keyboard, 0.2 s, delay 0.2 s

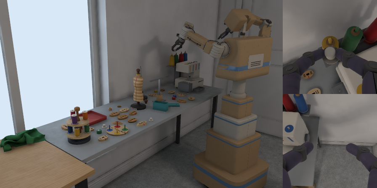R 780 241 2637, -54 71 46, 65 0 76, 53, tips 0 -35 146, 0 34 146. L 316 340 2493, -31 71 64, 90 0 44, 14, tips 0 16 145, 0 -15 147. Base. Camera 721, 0 30 95, 100 0 0

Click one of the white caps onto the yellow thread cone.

R> x1 L> a3 f1 w5 x14
